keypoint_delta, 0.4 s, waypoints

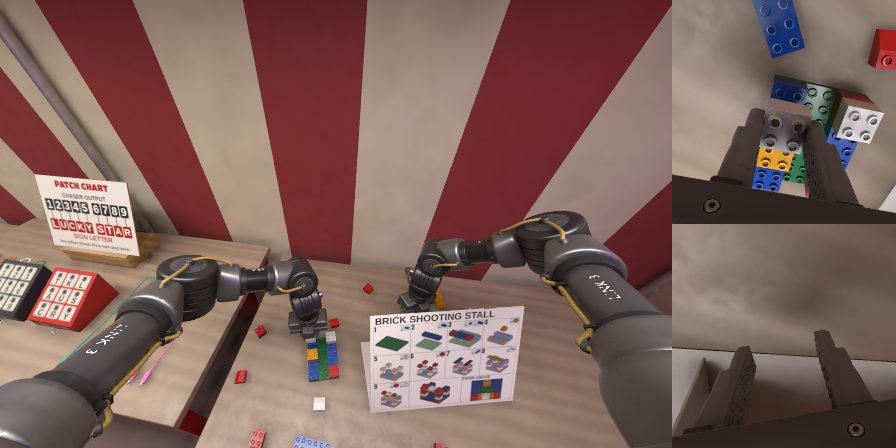R 256 738 391, -1 100 0, 93 0 36, 46. L -83 747 323, 0 100 0, 99 1 11, 30. Base. Head -6 40. Camera 825, 0 65 76, 100 0 0

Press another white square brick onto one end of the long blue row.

R580501509502500496498500505 L503509502470500497530500504 B500500500
